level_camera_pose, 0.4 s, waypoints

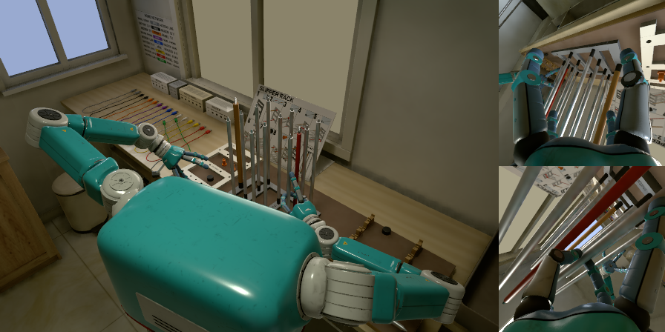R 101 766 843, -39 0 92, -92 0 -39, 5, tips 0 -8 122, 97 0 108, 0 10 123, -96 0 109. L -211 755 957, 74 66 -14, -56 72 41, 126, tips 0 73 123, 73 0 123, 0 -73 123, -73 0 123. Base. Camera 946, -2 61 80, 100 3 0
R525691461461500592408500461005t500500500i500500500m500500500r500500500 L447689489574566486444572541126t500500500i500500500m500500500r500500500 B500500500

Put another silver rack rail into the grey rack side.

R525695461461500592408500461000t500525480i495500504m500463467r506500505 Li499500500r501500500
